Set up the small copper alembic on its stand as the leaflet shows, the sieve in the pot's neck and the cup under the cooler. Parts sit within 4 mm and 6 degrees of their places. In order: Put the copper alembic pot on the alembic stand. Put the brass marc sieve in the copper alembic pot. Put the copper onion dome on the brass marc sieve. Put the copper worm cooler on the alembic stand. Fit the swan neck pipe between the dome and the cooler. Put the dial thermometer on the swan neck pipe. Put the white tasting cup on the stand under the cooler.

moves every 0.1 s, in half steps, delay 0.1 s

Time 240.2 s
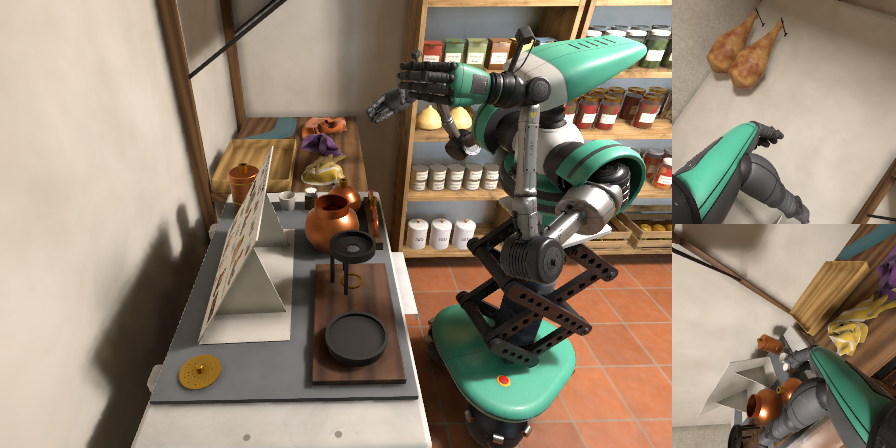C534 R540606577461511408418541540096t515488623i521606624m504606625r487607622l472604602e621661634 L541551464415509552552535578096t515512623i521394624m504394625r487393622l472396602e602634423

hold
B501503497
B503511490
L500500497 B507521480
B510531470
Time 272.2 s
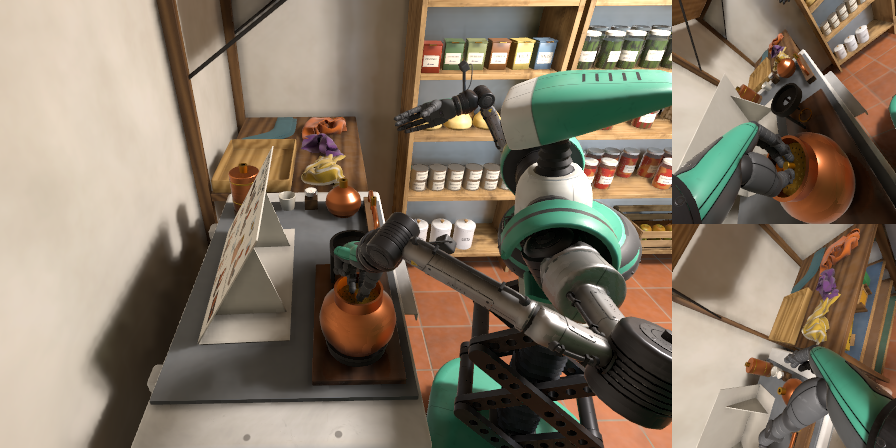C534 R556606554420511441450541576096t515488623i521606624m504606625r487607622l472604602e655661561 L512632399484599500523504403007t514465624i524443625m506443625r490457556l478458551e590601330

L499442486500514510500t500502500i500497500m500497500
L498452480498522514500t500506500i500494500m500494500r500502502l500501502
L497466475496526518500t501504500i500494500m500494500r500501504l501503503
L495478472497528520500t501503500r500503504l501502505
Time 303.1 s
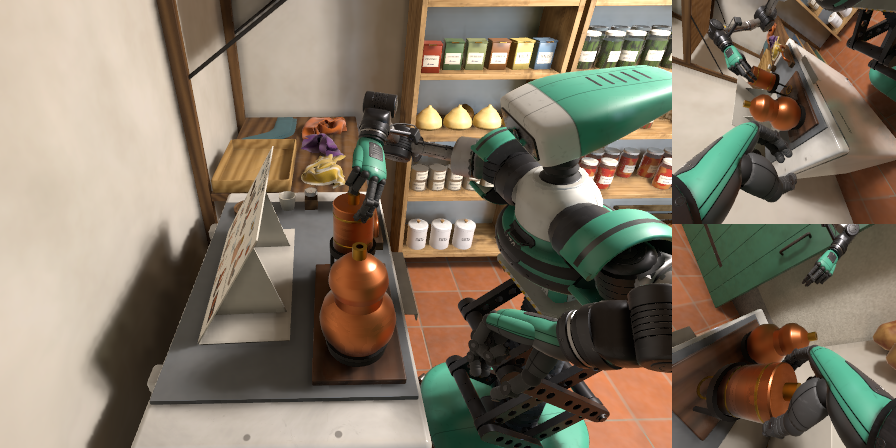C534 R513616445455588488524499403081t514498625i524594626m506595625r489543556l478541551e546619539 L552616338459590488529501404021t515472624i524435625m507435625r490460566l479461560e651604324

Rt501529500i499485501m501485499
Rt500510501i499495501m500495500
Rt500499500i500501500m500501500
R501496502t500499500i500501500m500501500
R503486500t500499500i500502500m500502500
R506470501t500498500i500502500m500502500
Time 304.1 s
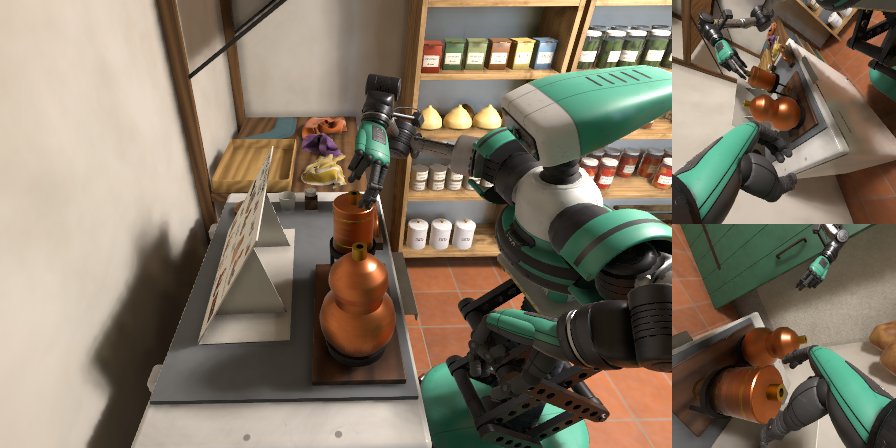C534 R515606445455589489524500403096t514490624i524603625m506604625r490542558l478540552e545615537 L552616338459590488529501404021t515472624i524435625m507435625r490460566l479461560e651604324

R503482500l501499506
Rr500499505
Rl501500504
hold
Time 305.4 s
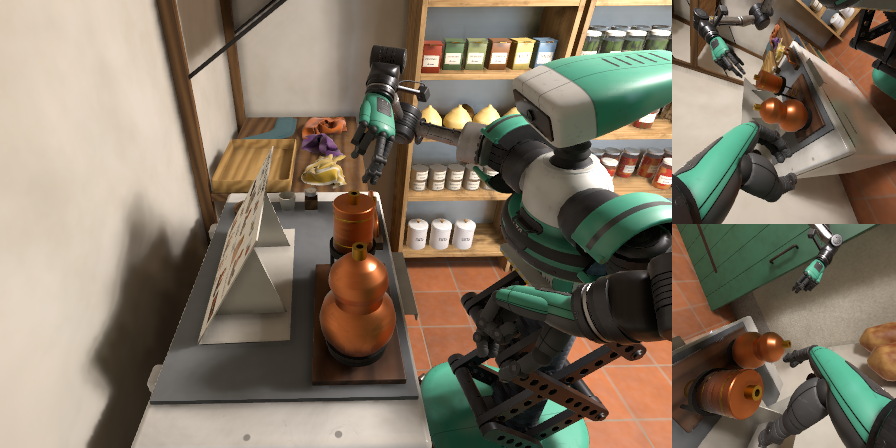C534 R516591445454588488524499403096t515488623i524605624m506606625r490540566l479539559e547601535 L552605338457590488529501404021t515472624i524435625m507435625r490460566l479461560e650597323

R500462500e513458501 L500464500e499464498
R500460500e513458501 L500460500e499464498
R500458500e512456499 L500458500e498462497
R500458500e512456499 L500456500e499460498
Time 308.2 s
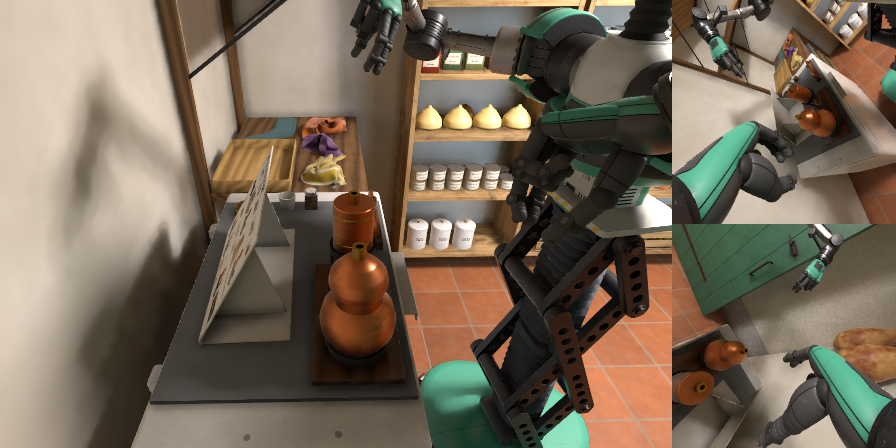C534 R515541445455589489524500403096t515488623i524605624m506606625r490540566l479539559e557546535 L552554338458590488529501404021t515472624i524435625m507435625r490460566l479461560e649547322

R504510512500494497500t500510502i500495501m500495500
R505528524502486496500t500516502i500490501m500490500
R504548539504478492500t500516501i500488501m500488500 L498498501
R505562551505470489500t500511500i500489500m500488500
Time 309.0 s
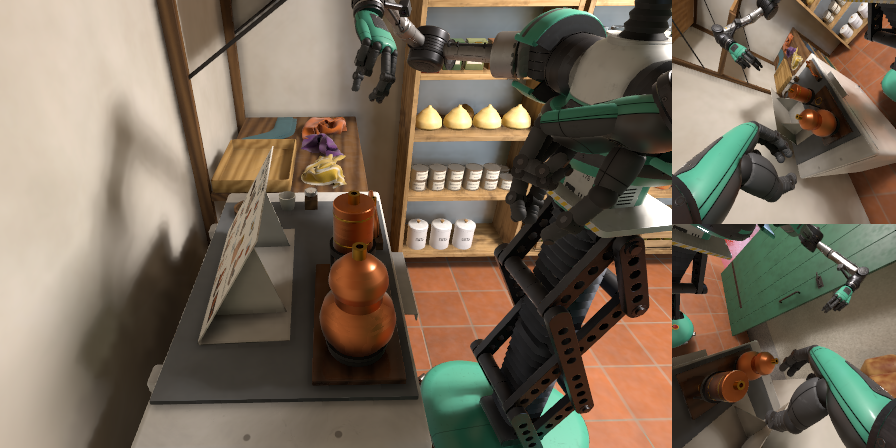C534 R517561461469593482552501415058t515511625i524584626m506584625r490540566l479539559e561556543 L551554338458590488529501404021t515472624i524435625m507435625r490460566l479461560e649547322

R508578559509464486500t500503500i500496500m500496500
R506578560509464486500t500503500
R507576561508466487500t500499500m500499500
R507578561508466487500t500506499i499495499m500496499r500500499
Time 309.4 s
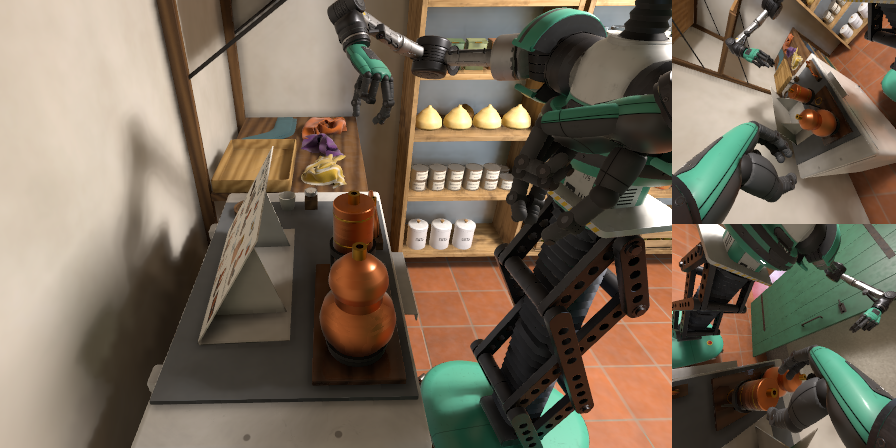C534 R519577473484597481573498431049t515514625i524579626m506578625r490540566l479539559e564562546 L552554338458590488529501404021t515472624i524435625m507435625r490460566l479461560e649547322

R508578559508466487500t500502500i500499500m501500500r500500501
R508576559509464486500t500505500i500498500m500498500r501500500e501502502
R507576557509464486500t500499500i500502500m500502500r500500501e500488503
R507576557508466487500m500501500e497482502
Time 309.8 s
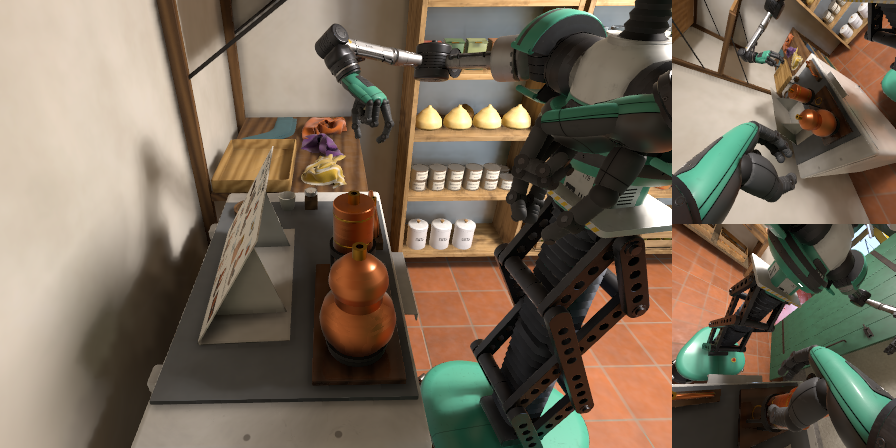C534 R522594486498599483587494452044t515518625i524576626m506577625r490540566l479539559e566565548 L552554338458590488529501404021t515472624i524435625m507435625r490460566l479461560e649547322

R508576559508466487500e497484500
R508576559508466487500e493484493
R507576557508466487500e488482487
R508578556506464488500e484488482
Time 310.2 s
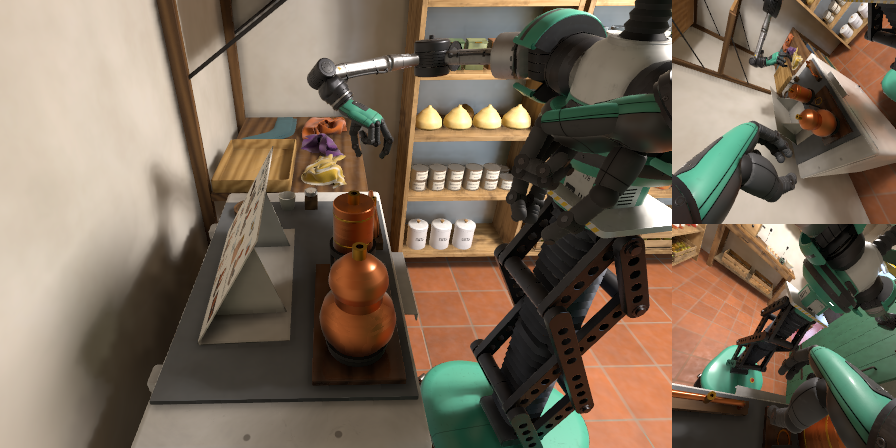C534 R524611498511599489596487475047t515516624i523578625m506578625r490540566l479539559e565562547 L552554338458590488529501404021t515472624i524435625m507435625r490460566l479461560e649547322

R508580556506464488500e480490475
R509582553506466488500e479492471
R507586544506474491500e479500468
R507586530505482494500e485518469
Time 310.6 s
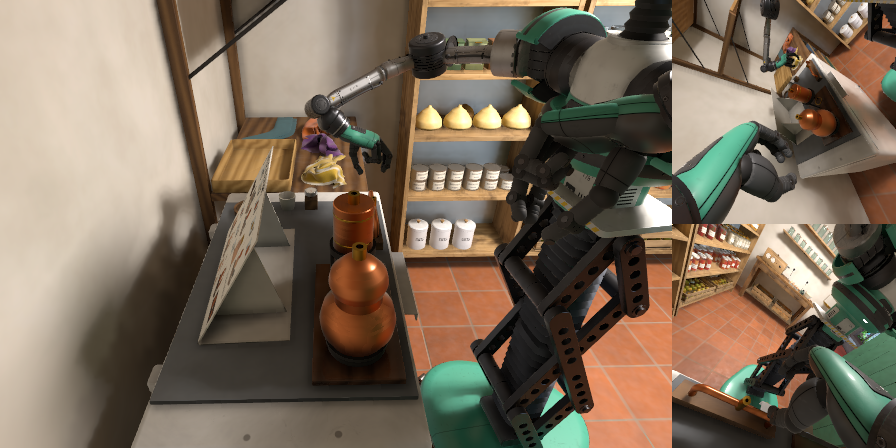C534 R526628510522598498598478498047t515516624i523578625m506578625r490540566l479539559e561560543 L552554338458590488529501404021t515472624i524435625m507435625r490460566l479461560e649547322

R505568516e490524475
R504546505
R503522500
hold
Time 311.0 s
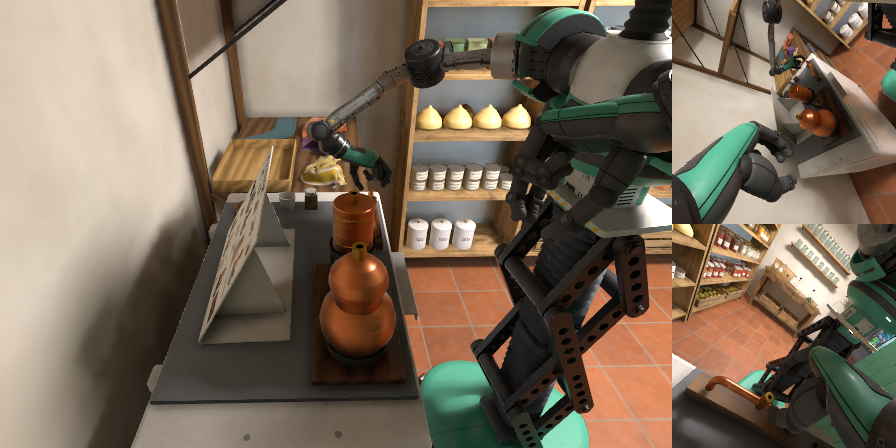C534 R527641513524597500597476503047t515516624i523578625m506578625r490540566l479539559e559564537 L551554338458590488529501404021t515472624i524435625m507435625r490460566l479461560e649547322

hold
hold
R502500499500498507500
R504500499501498514500
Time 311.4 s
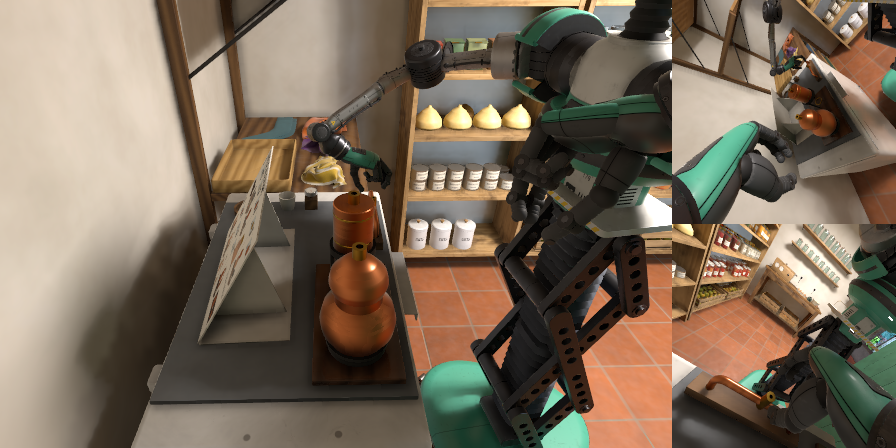C534 R527641513523597501597477503047t515516624i523578625m506578625r490540566l479539559e559564537 L552554338458590488529501404021t515472624i524435625m507435625r490460566l479461560e649547322

R507498500499500523500
R511498502499500530500
R513500501499500536500
R514500499499500536500
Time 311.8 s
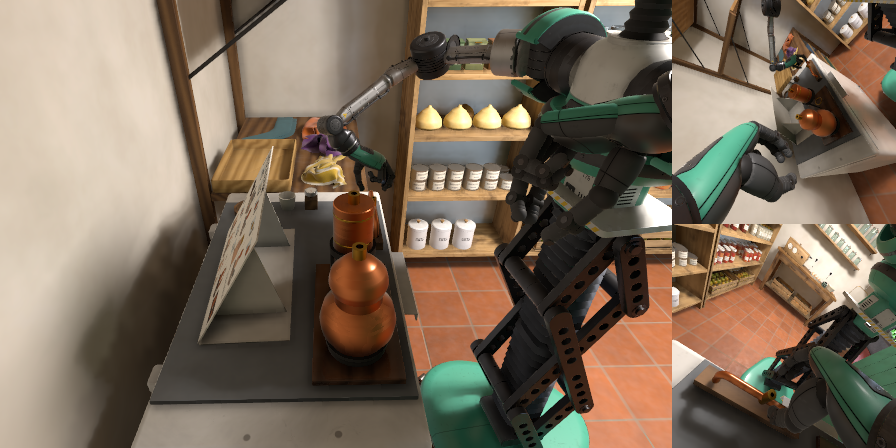C534 R528642513505600501600495504047t515516624i523578625m506578625r490540566l479539559e564560546 L551554338458590488529501404021t515472624i524435625m507435625r490460566l479461560e649547322

R512500499497500534500
R510500500498498531500
R510500500500498524500
R507500500499500516500
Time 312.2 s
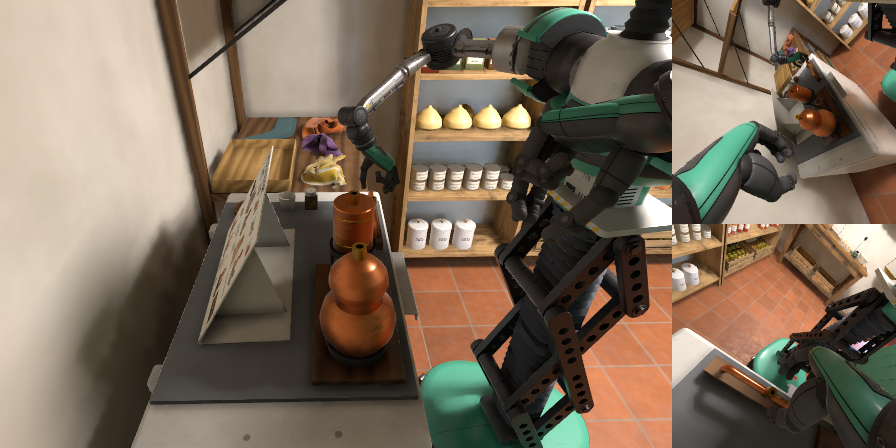C534 R529642513481598499598519505047t515516624i523578625m506578625r490540566l479539559e572557556 L552554338458590488529501404021t515472624i524435625m507435625r490460566l479461560e649547322

hold
R500498500500500503500
hold
hold
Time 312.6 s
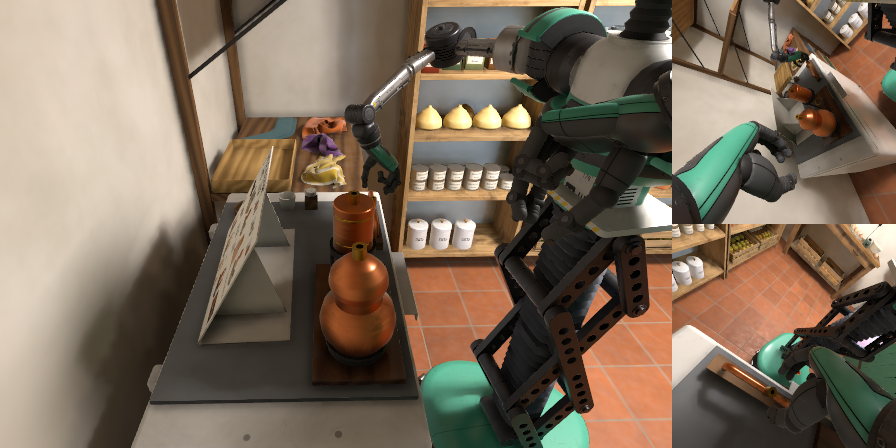C534 R530642513475597499597525505047t515516624i523578625m506578625r490540566l479539559e575556559 L552554338458590488529501404021t515472624i524435625m507435625r490460566l479461560e649547322

R498516501t500503500i500497500m500497500
R497534500t500505500i500495500m500495500
R497548500
R496550501t500504500i500495500m500495500
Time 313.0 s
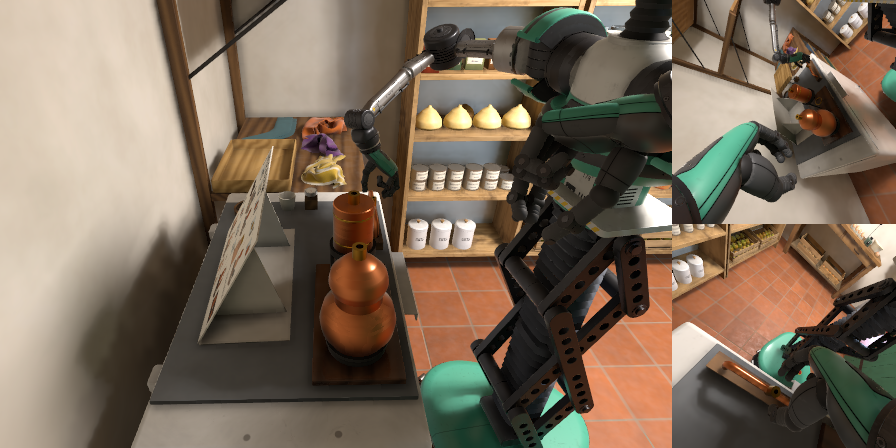C534 R529646513475597499597525505040t515519624i523574625m506574625r490540566l479539559e574557558 L552554338458590488529501404021t515472624i524435625m507435625r490460566l479461560e649547322

R496544501t500504500i500495500m500495500
R497534500500500500500i500495500m500495500
R500520500t500504500i500495500m500495500
R500506500t500504500i500495500m500495500
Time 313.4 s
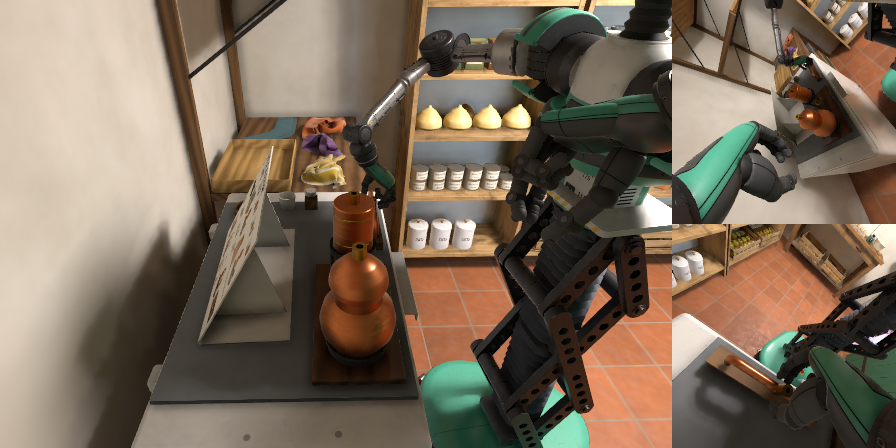C534 R528655513476597499597524505030t516523624i523568625m506568625r490540566l479539559e572561555 L551554338458590488529501404021t515472624i524435625m507435625r490460566l479461560e649547322

Rt499504500i500495500m500495500
Rt499504500i500495500m500495500
Rt500504500i500495500m500495500
Rt500505500i500495500m500495500
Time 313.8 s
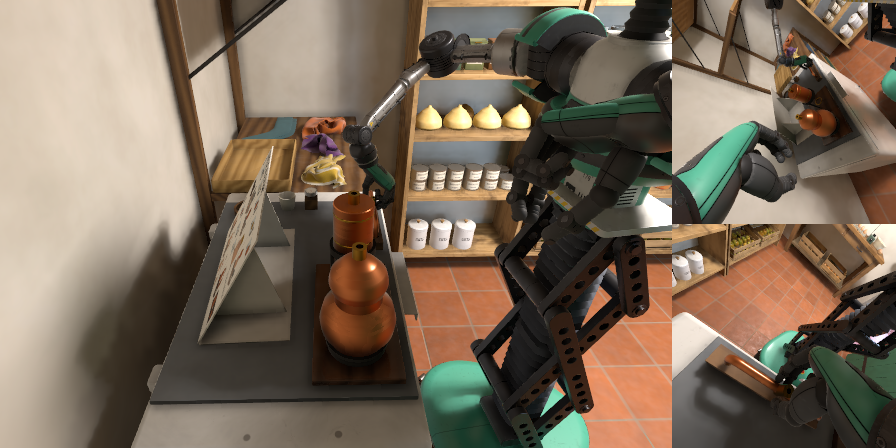C534 R528655513476597499597524505020t515528624i523562625m506562625r490540566l479539559e572561555 L552554338458590488529501404021t515472624i524435625m507435625r490460566l479461560e649547322

Rt500505500i500495500m500495500
Rt500500499m500499500
Rt500507498i499497499m500497498r500500499
Rt501515496i499494498m500494497r500500497l500500497
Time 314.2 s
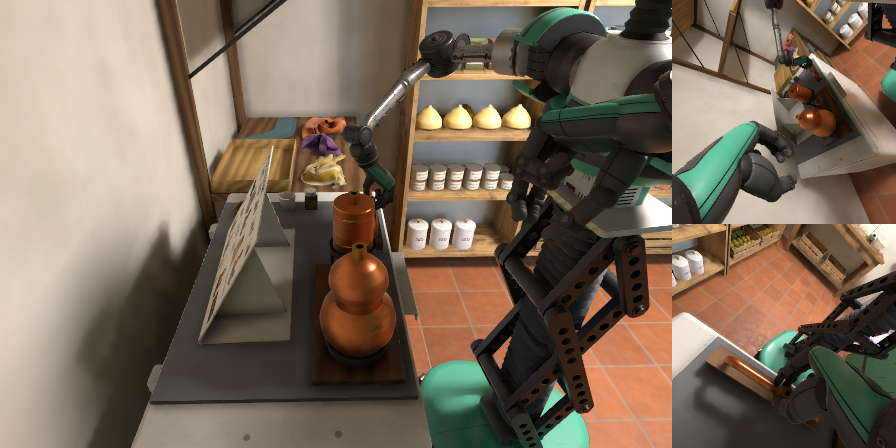C534 R529655513476597499597524505015t515529625i524559626m506560626r490540566l479539559e572561555 L552554338458590488529501404021t515472624i524435625m507435625r490460566l479461560e649547322

Rt502520494i499492497m499492496
Rm499491496r500500497
Rt501518494i498490496m499489495r500500497l501501498
Rt500512497i498493498m500492497l501501498
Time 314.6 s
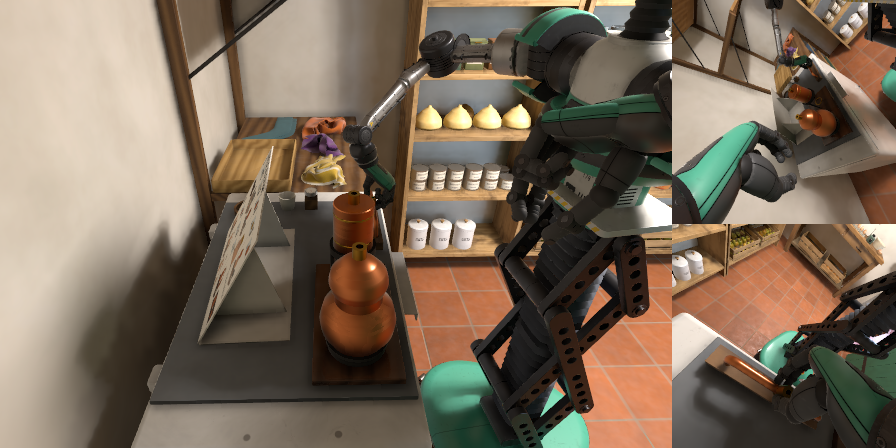C534 R529655513476597499597524505012t516532624i524559626m506560625r490540563l479540556e572561555 L552554338458590488529501404021t515472624i524435625m507435625r490460566l479461560e649547322

Rr500500497l501501498
Rr500500497l500500498
R500498500t501514496i499492497l500500498
R500484500t501516495i499491497m500490496r500501497l500500498
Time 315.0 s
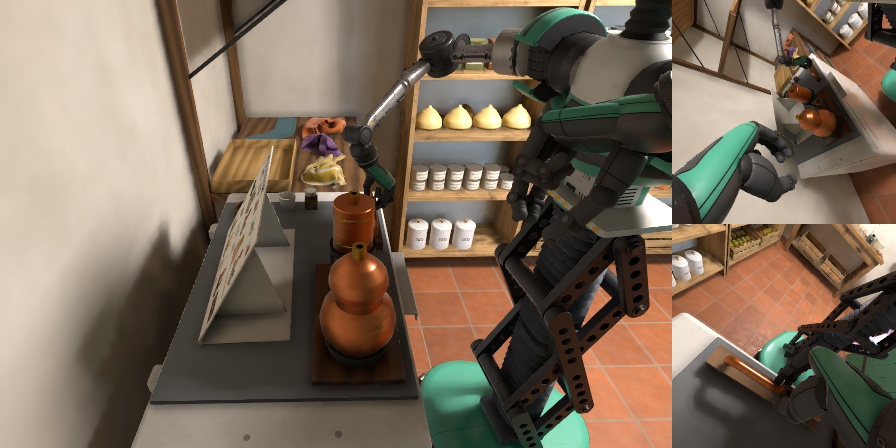C534 R529655513476597499597524505013t515532624i523559626m506560626r490540560l479541554e572561555 L552554338458590488529501404021t515472624i524435625m507435625r490460566l479461560e649547322

R499464498t500514495m500491496l500501498
R500444493t500512496i499493497m500492496r500501498e503474508
R503432483t500514495i498492497r500501499l500501499
R508428457t502515495m499491495r500501499
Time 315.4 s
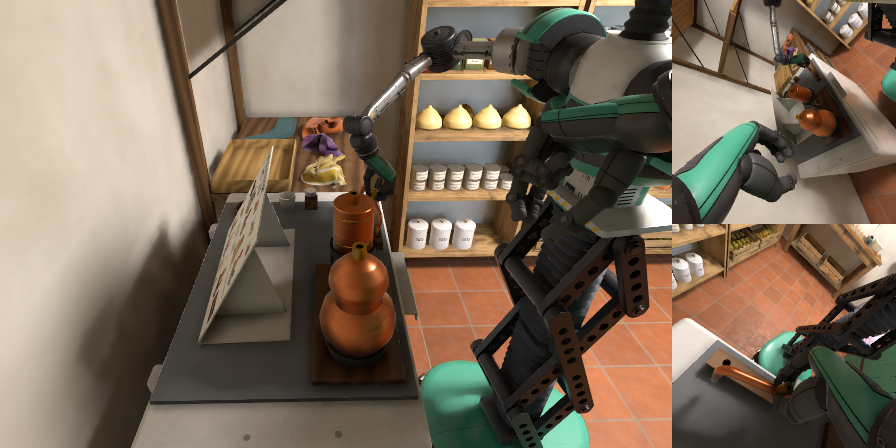C534 R528647512475597499597525505010t514533624i524556625m507559625r490541557l478541552e573558556 L551554338458590488529501404021t515472624i524435625m507435625r490460566l479461560e649547322

R511430433499502498500t502517494i499493497m499490495
R512434417t502517495r500501499
R513436412m499490496
R513434412r499501499
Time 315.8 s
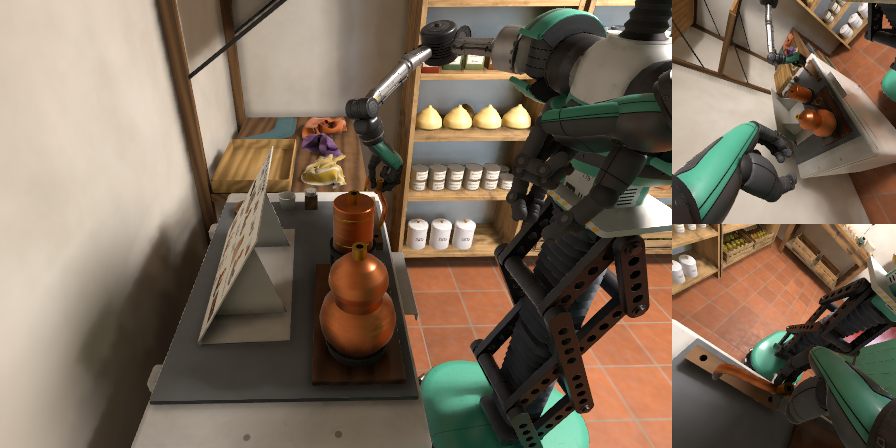C534 R531632498476597499597524504010t515533624i524556625m507559625r490542556l478542551e571554555 L552554338458590488529501404021t515472624i524435625m507435625r490460566l479461560e649547322

R514430413
R511428416
R505428418
R494432416e464472440
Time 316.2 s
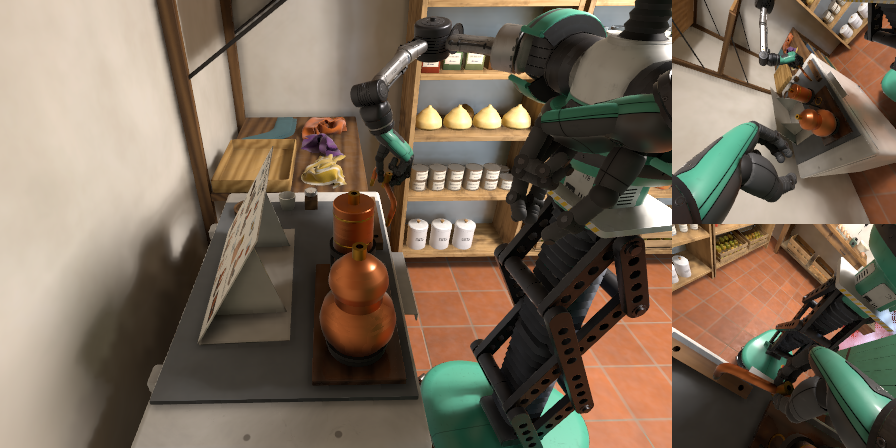C534 R533618480476597499597524504009t515533624i524556625m506559626r489543556l478542551e564551547 L552554338458590488529501404021t515472624i524435625m507435625r490460566l479461560e649547322

R484436413e464470433 Le500498500
R477438410
R474438410
R473446411
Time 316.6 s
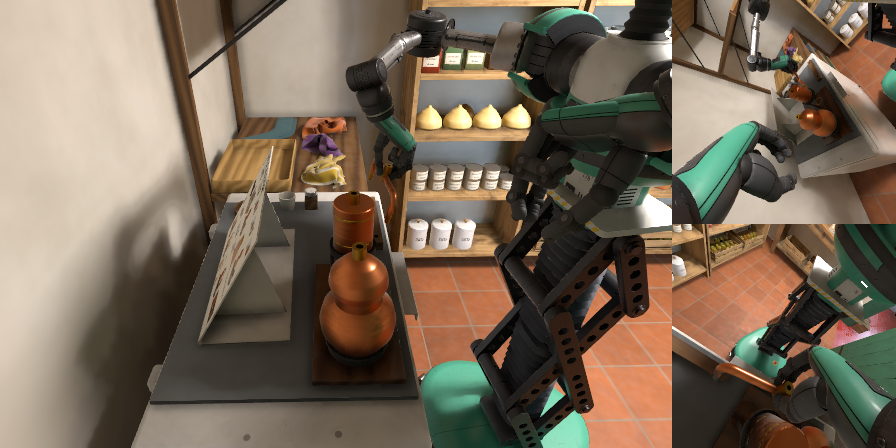C534 R530604461476597499597524504009t515533624i524556625m506559626r489543556l478542551e556545533 L551554338458590488529501404021t515472624i524435625m507435625r490460566l479461560e649547322

R468446412
R464448410498502501500
R463450408
R462450409
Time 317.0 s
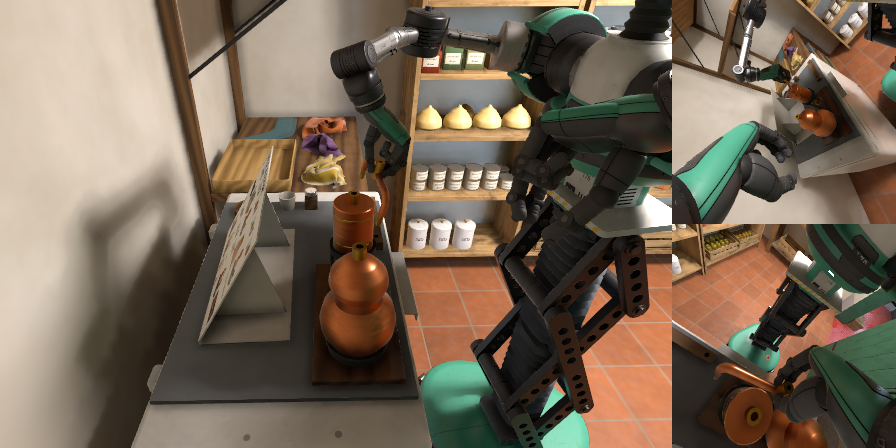C534 R523593442476597499597524503009t515533624i524556625m506559626r489543556l478542551e551541513 L552554338458590488529500404021t515472624i524435625m507435625r490460566l479461560e649547322

R464452413t503516495m499489495
R468466422
R473486436
R483508463
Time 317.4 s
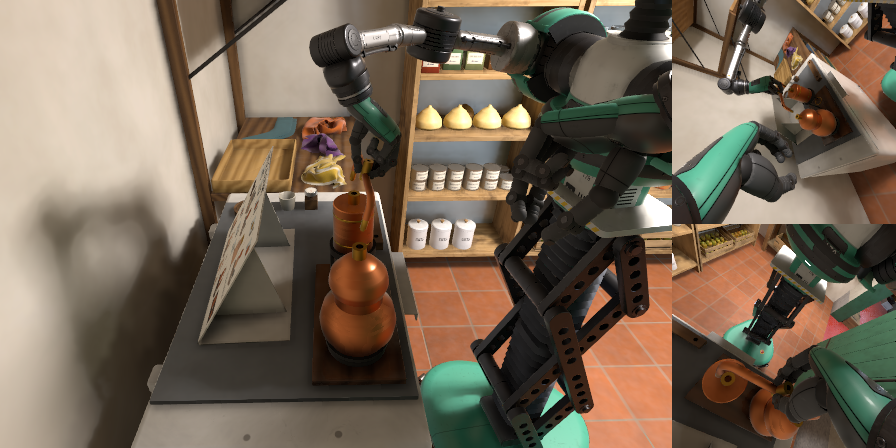C534 R516585425477597499597523503009t516533624i524556625m506558625r489543556l478542551e552538489 L551554338458590488529501404021t515472624i524435625m507435625r490460566l479461560e649547322

R491522487
R494518502
R498506504
hold
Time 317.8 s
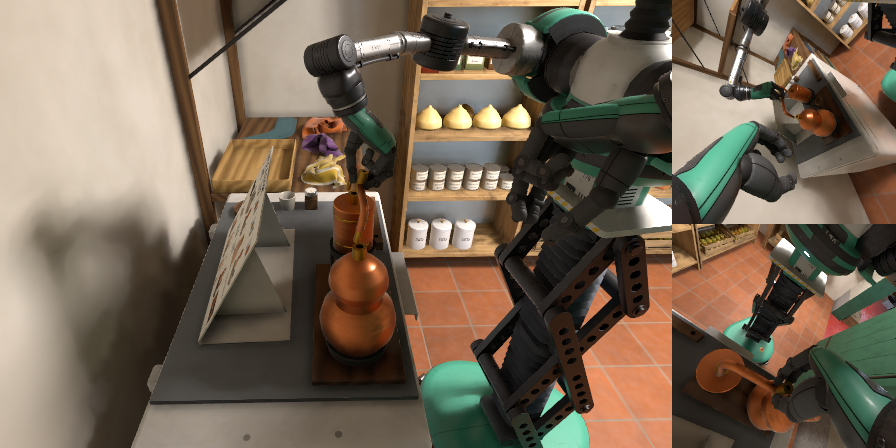C534 R514588421476597499597524503009t516533624i524556625m506558625r489543556l478542551e554540480 L551554338458590488529501404021t515472624i524435625m507435625r490460566l479461560e649547322

hold
hold
R500500500
hold
